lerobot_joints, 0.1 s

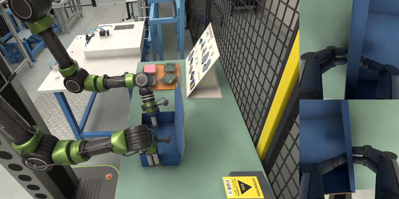R joints 1 4 101 40 -93 91, 534 -159 46, 21 -1 -98, 0 -100 1, 3, tips 0 -9 127, 12 12 131, -12 12 131. L joints -11 6 94 36 -82 96, 538 78 10, 21 3 -98, -1 -100 -3, 8, tips 0 14 126, 12 -11 129, -12 -11 129. Torso joints 663. Base. Camera 577 -667 788, -7 77 -64, 100 0 -10
{"right_j1.pos": 1.0, "right_j2.pos": 4.2, "right_j3.pos": 100.8, "right_j4.pos": 39.9, "right_j5.pos": -92.9, "right_j6.pos": 91.3, "right_grip.pos": 3, "right_thumb_x.pos": 0.0, "right_thumb_y.pos": -8.7, "right_thumb_z.pos": 126.7, "right_index_x.pos": 11.5, "right_index_y.pos": 11.8, "right_index_z.pos": 130.6, "right_middle_x.pos": -11.5, "right_middle_y.pos": 11.6, "right_middle_z.pos": 131.2, "left_j1.pos": -10.8, "left_j2.pos": 5.5, "left_j3.pos": 93.5, "left_j4.pos": 36.0, "left_j5.pos": -81.6, "left_j6.pos": 96.2, "left_grip.pos": 6, "left_thumb_x.pos": 0.0, "left_thumb_y.pos": 14.3, "left_thumb_z.pos": 126.3, "left_index_x.pos": 11.5, "left_index_y.pos": -10.9, "left_index_z.pos": 129.1, "left_middle_x.pos": -11.5, "left_middle_y.pos": -10.7, "left_middle_z.pos": 129.4, "t1.pos": 663.0, "forward.pos": 0.0, "left.pos": 0.0, "turn_left.pos": 0.0}

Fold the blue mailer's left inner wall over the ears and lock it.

{"right_j1.pos": 1.3, "right_j2.pos": 4.2, "right_j3.pos": 100.8, "right_j4.pos": 40.2, "right_j5.pos": -93.0, "right_j6.pos": 91.1, "right_grip.pos": 0, "right_thumb_x.pos": 0.0, "right_thumb_y.pos": 7.3, "right_thumb_z.pos": 113.7, "right_index_x.pos": 11.5, "right_index_y.pos": -1.9, "right_index_z.pos": 123.4, "right_middle_x.pos": -11.5, "right_middle_y.pos": -3.4, "right_middle_z.pos": 123.1, "left_j1.pos": -10.0, "left_j2.pos": 5.6, "left_j3.pos": 95.2, "left_j4.pos": 37.6, "left_j5.pos": -83.5, "left_j6.pos": 96.7, "left_grip.pos": 17, "left_thumb_x.pos": 0.0, "left_thumb_y.pos": 21.3, "left_thumb_z.pos": 127.3, "left_index_x.pos": 11.5, "left_index_y.pos": -19.1, "left_index_z.pos": 129.7, "left_middle_x.pos": -11.5, "left_middle_y.pos": -19.4, "left_middle_z.pos": 129.9, "t1.pos": 662.9, "forward.pos": -0.1, "left.pos": 0.0, "turn_left.pos": 0.0}
